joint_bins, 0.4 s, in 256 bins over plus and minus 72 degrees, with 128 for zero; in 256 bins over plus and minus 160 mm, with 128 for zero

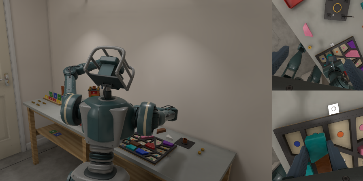R joints 77 22 -90 109 -103 91 24, 368 -29 59, 0 -2 -100, 90 -44 1, 37. L joints 124 29 -97 78 -62 105 -108, 477 149 375, 0 0 -100, 35 -94 0, 110. Torso joints 373. Base. Camera -940 -361 764, 94 21 -26, 22 -97 4

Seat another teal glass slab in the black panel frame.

126 126 126 125 125 126 127 0 128 128 128 128 128 128 128 255 128 128 128 128
